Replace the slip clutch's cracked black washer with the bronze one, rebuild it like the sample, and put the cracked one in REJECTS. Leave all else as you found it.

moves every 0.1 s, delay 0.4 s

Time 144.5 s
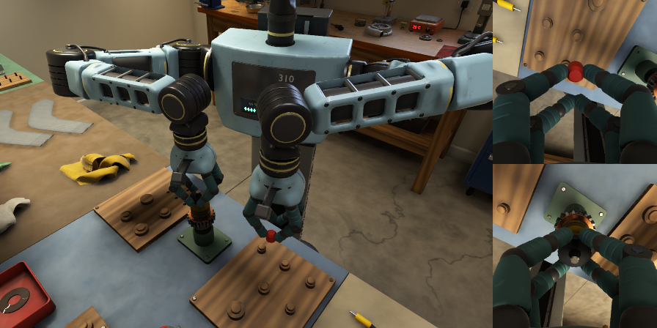C538 R471612372500600500404500527005t520491628i519512630m481514630r481487630e407560413 L508604344500600500406500535012t519514630i519486630m481495630r481505630e584540357

R501498502500556500500
R501498502500545500500
R501499501500536500500
R501498501500528500500
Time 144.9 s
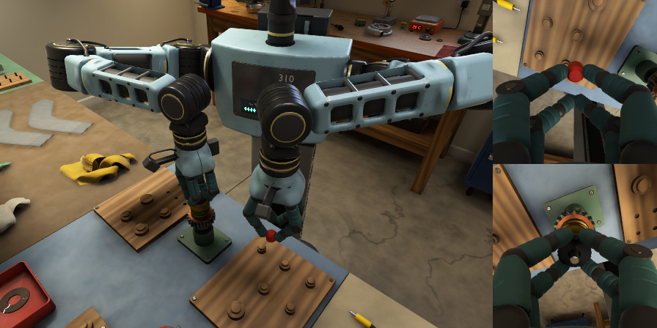C538 R471612372500600500470500595005t520490629i519512630m481514630r481486630e407557414 L508604344500600500406500535012t519514630i519486630m481495630r481505630e584540357

R501498501500523501500
R501498501500517501500
R501498501500512500500e502495500
R501498501500509500500
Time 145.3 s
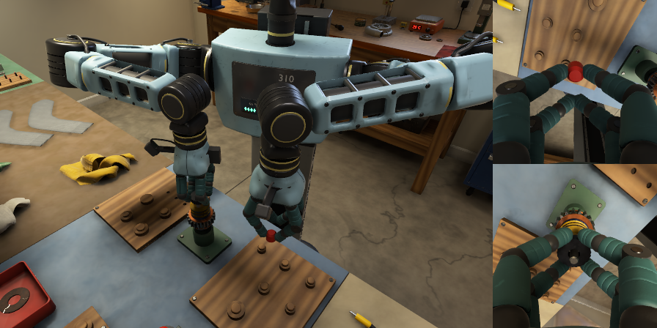C538 R471612372501600500518500598004t520490629i519511629m481514630r481486630e407556415 L508604344500600500406500535012t519514630i519486630m481495630r481505630e584540357

R501498501500508500500
R501498501500508500500t498510495i500480489m500478489r500522489
R501498501500508500500
R501498501500508500500
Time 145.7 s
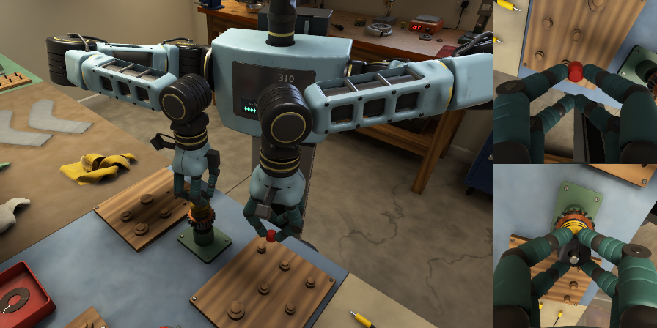C538 R471612372500600500540500591004t520490629i519510629m481513630r481487630e408554415 L508604344500600500406500535012t519514630i519486630m481495630r481505630e584540357

R501498501500508500500
R501499501500499500500
hold
hold
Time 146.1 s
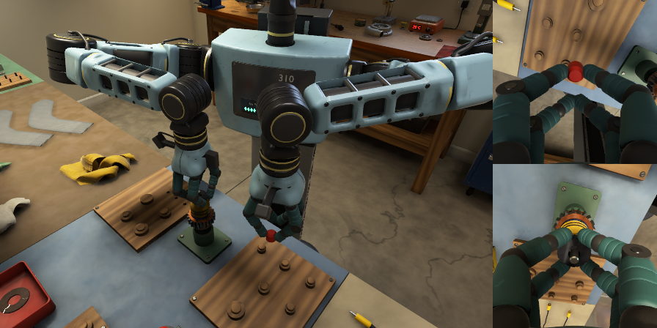C538 R471612372500600500547500588005t520490629i519510629m481513630r481487630e408554415 L508604344500600500406500535012t519514630i519486630m481495630r481505630e584540357

hold
hold
R501499501500500500500i500481489m500480489r500521489 Lt500485494i500523489m500520488r500480488
Rt499500499i500494496m500492496r500508496 L501499501500499500500t500477489i500534479m500530478r500469478
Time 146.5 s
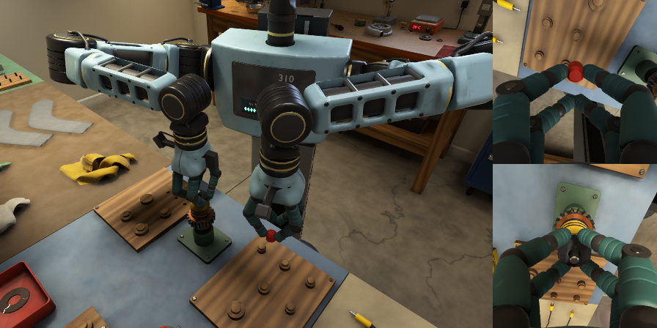C538 R471612372500600500548500588005t520489629i519510629m481513630r481488630e408554415 L508604344500600500406500535012t519514630i519486630m481495630r481505630e584540357

Rt499483502i500515501m500513501r500487501 Lt500475486i500537475m500533474r500467474
Rt499475503i500527502m500525502r500475502 L501499501500500500500m500533474r500467474
Rt499473502i500529502m500527501r500473501 Lt500476487r500467474
R500498501t500483500m500519500 L500500501500500500500
R499486502500499500500t500494500i500508500m500508500r500492500
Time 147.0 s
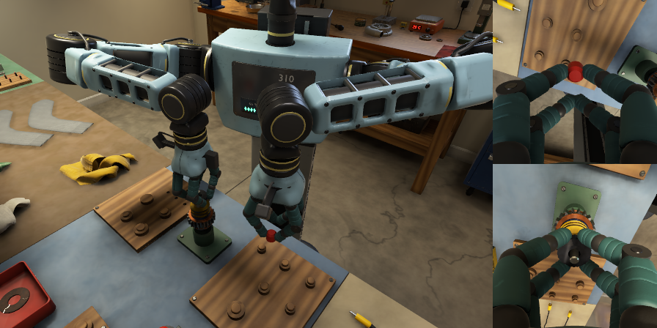C538 R471612372500600500547500588006t520489629i519511629m481513630r481487630e408554415 L508604344500600500406500535011t519514630i519486630m481495630r481505630e584540357

R496474504500495500500m500502500r500498500 L498500503
R487472511500481500500t500501500i500499500r500501500 L490499510500501500500
R476479519500465500500t500501500m500499500 L480498520
R466489526500451501500 L466497531
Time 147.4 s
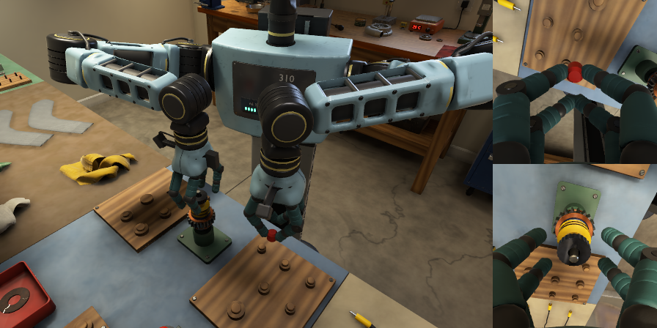C538 R471611372500600500547500588061t519461631i519538631m481538631r481462631e408554415 L509604344500600500406500534010t519513630i519486630m481495630r481505630e584540357

R460495530500443501500 L455496540
R458498531500439501500e475515545 L450496545e451490505
R458499531500439500500e477515549 L449496547e448490509
R459498531500438501500 L450496546
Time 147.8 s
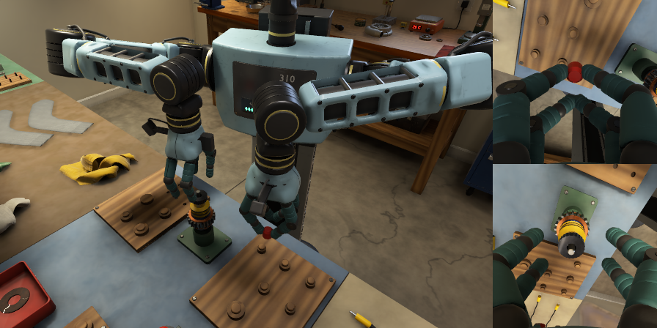C538 R468603375501600500529500596061t519461631i519539631m481539631r481461631e405553419 L506604347500600501406500535010t519513630i519486630m481495630r481505630e581540357

R461498531500440501500 L453496543
R465499528500446501500 L462497536
R471499523501455501500 L472498527
R483499514501471501500 L485499515
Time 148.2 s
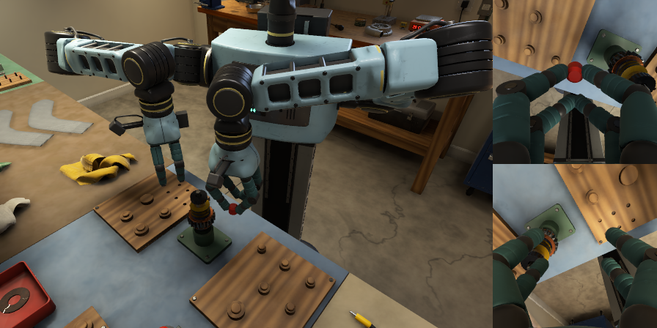C538 R453602385501600499459501591061t519462631i519538631m481538631r481462631e396558435 L489603361501600500406501535010t519513630i519486630m481495630r481505630e565536359

R493499506 L494499506
hold
L501499501500500501500
L501500501
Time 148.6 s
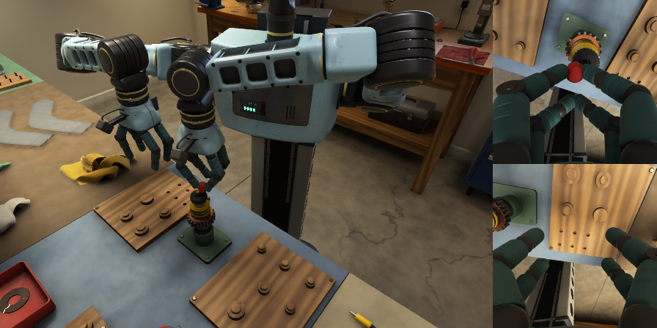C538 R440602395501600499412501547061t519462631i519538631m481538631r481462631e392564452 L474602375501600500406501535010t519513630i519486630m481495630r481505630e549535363

hold
hold
hold
R502500500 L503499500
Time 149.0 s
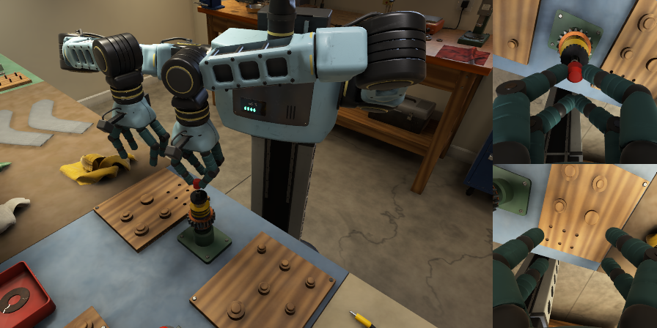C538 R438601396500600500407500536061t519462631i519538631m481538631r481462631e391564454 L473602376500600501406500535010t519513630i519486630m481495630r481505630e548535364

L503499500
hold
R502500501 L502500500
hold
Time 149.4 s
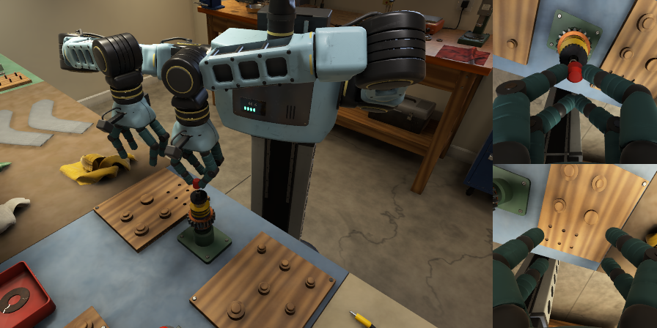C538 R438602397500600500407500536061t519462631i519538631m481538631r481462631e391564454 L473602376500600500406500535010t519513630i519486630m481495630r481505630e548535364

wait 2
L501503500
L500506499
L500511499
L501513500
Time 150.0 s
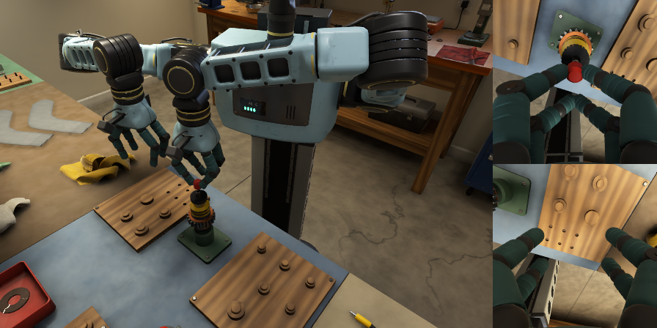C538 R438602396500600500407500536061t519462631i519538631m481538631r481462631e391564454 L473602376500600500406500535010t519513630i519486630m481495630r481505630e548535364

L502512501
L502510501
L501508501
L501508500
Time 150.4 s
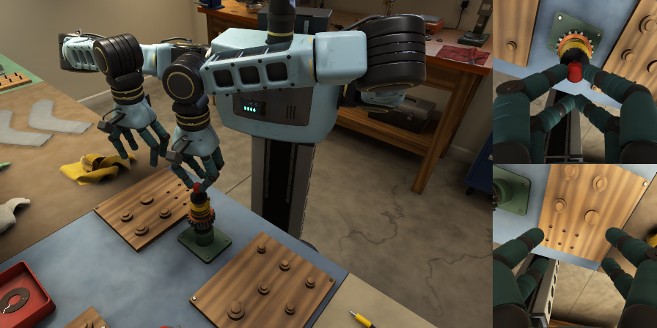C538 R438602396500600500407500536061t519462631i519538631m481538631r481462631e391564454 L473604375500600500406500535010t519513630i519486630m481495630r481505630e548536363

L501510500
L502511500
L502512500
L501512500
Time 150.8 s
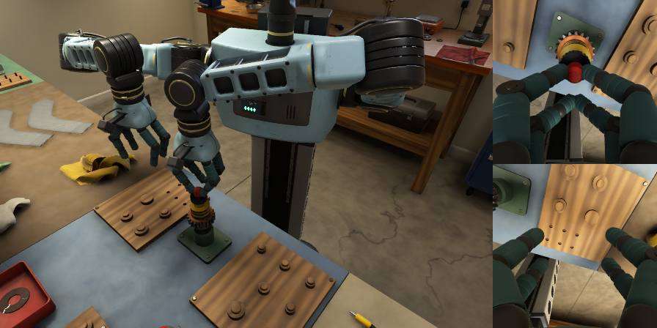C538 R438602397500600500407500536061t519462631i519538631m481538631r481462631e391564454 L473607376499600500406499535010t519513630i519486630m481495630r481505630e547537363

L501512500
hold
hold
hold
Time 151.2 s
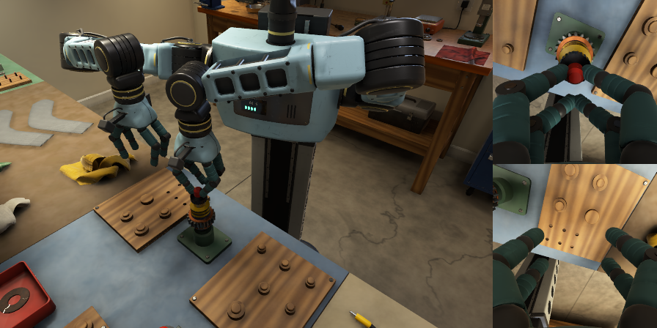C538 R438602397500600500407500536061t519462631i519538631m481538631r481462631e391564454 L473608375499600499406499535010t519513629i519487630m481495630r481505630e547538363

L502502502
L502497502
L502496502
hold
hold
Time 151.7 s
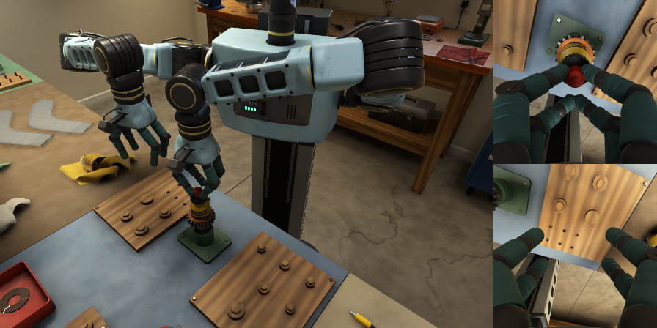C538 R438602397500600500407500536061t519462631i519538631m481538631r481462631e391565454 L473609375499600499406499535009t519513629i519488629m481495630r481505630e547538363

Li500535477
hold
L502499501
hold
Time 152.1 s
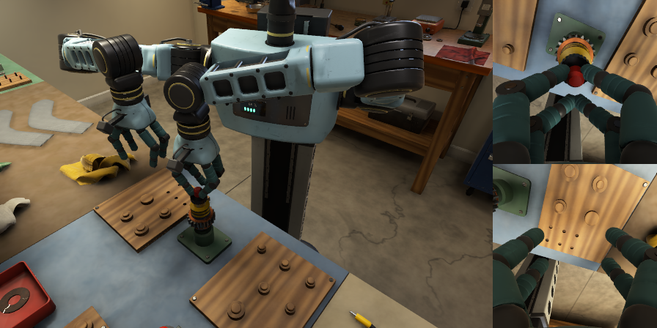C538 R438602396500600500407500536061t519462631i519538631m481538631r481462631e391565454 L473608375500600500406500535009t519513629i519488629m481495630r481505630e547538363

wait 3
L502499501
Lm500532474r500468474
Lm500531474r500469474
Li500533480m500530476r500470476
L502499502t500488495i500517492m500514491r500486491
L502499503500499500500t500501500i500499500m500496500r500504500
L502498503t500502500i500498500m500493501r500506501
Lt500504500i500496500m500492501r500508501
Lt500512500i500489500m500481501r500519501
Lt500527500i500473500m500471501r500530501
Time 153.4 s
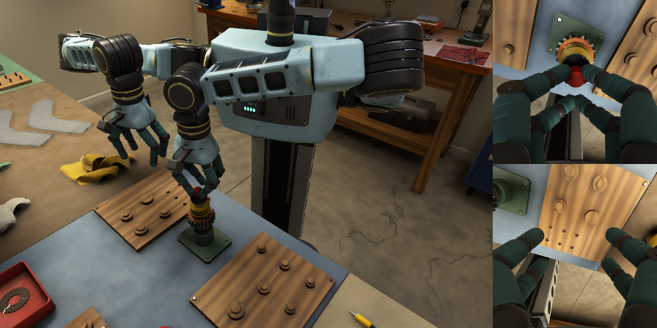C538 R438602396500600500407500536061t519462631i519538631m481538631r481462631e391564454 L473608375500600500406500535010t519514630i519488630m481495629r481505629e547538362

L501491501t500521501i500478501
L501478500t500511500i500486500
L506470496i500495500r500507500
L515471490500501500500
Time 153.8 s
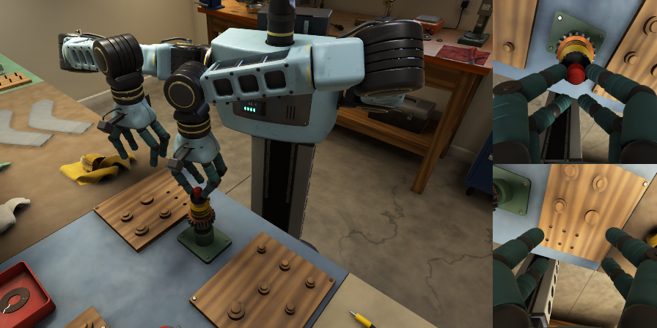C538 R438602396500600500407500536061t519462631i519538631m481538631r481462631e392564454 L473608375500600500406500534026t519522630i519480630m481482631r481518631e547538363

L527480479
L540490468
L549498459
L554501455m500501500r500499499e552505490
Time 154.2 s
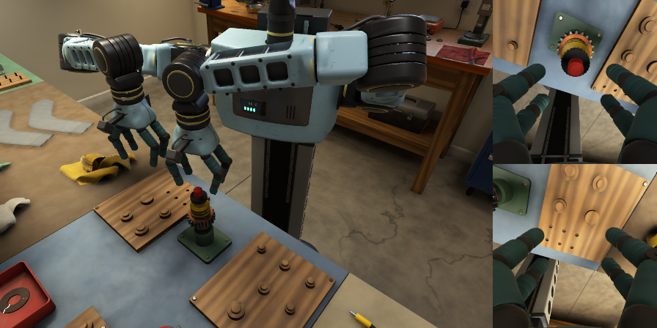C538 R438602396500600500407500536061t519462631i519538631m481538631r481462631e391564454 L473602375500600500406500534060t519538631i519463631m481462631r481538631e548536363

L555502455r500499499
L554502456r500499500
L548502462
L538502470
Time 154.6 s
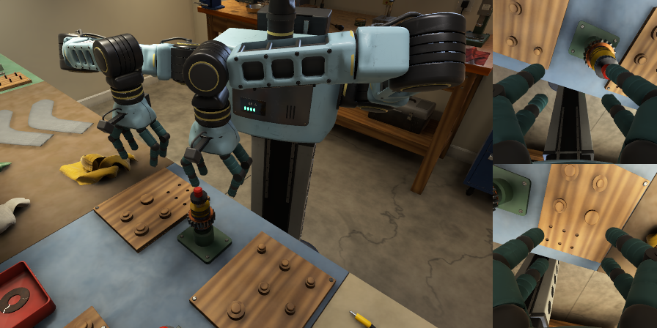C538 R438602396500600500407500536061t519462631i519538631m481538631r481462631e391564454 L487597363499600500406499535060t519538631i519462631m481461631r481539631e566536359

L525501480
hold
hold
hold
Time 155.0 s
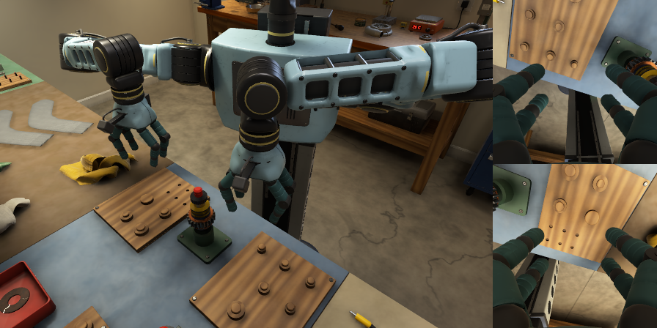C538 R438602396500600500407500536061t519462631i519538631m481538631r481462631e391565454 L503597349499600501406499535060t519538631i519462631m481462631r481538631e579538357

hold
hold
hold
hold
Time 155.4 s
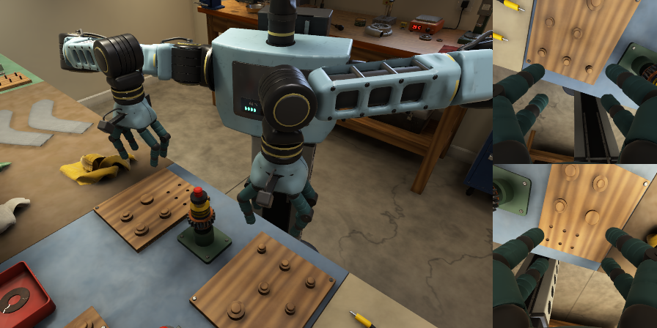C538 R438602396500600500407500536061t519462631i519538631m481538631r481462631e391565454 L509598344500600501406500535060t519538631i519462631m481462631r481538631e584540357

hold
hold
hold
hold
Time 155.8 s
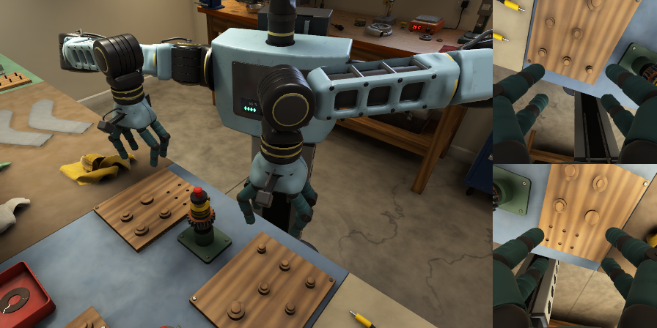C538 R438602396500600500407500536061t519462631i519538631m481538631r481462631e391565454 L509598344500600500406500535060t519538631i519462631m481462631r481538631e584540357

hold
hold
hold
hold
